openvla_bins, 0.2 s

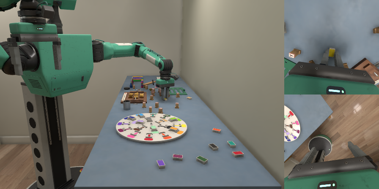R -292 -76 608, 1 97 25, -53 22 -82, 110. L 146 20 1366, 1 97 25, -88 12 -45, 19. Base. Camera 387, -1 -97 -25

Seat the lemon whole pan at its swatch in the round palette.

128 128 128 128 128 128 255 128 119 126 128 128 128 29 128 128 128
